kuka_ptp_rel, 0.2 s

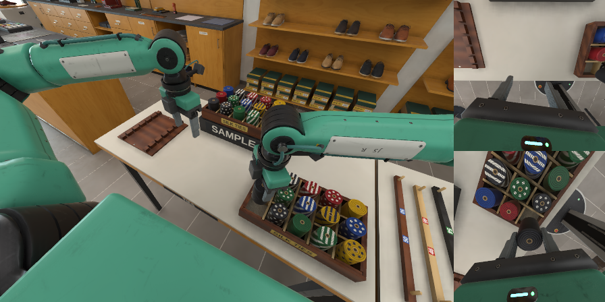R joints 97 12 -91 119 -84 87 -20, 379 48 155, 0 0 -100, -80 -60 0, 49. L joints 122 69 -107 127 107 -94 42, 430 319 235, 0 0 -100, -26 -97 0, 70. Torso joints 613. Base. Camera 126 36 563, 61 29 -74, 43 -90 0

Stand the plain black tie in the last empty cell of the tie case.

R: PTP_REL {A1 -1.39, A2 0.00, A3 -1.29, A4 0.12, A5 -1.86, A6 -0.98, A7 0.10}
R: GRIP(40.5)
L: PTP_REL {A1 -0.02, A2 -0.06, A3 -0.01, A4 -0.05, A5 0.01, A6 0.01, A7 0.00}
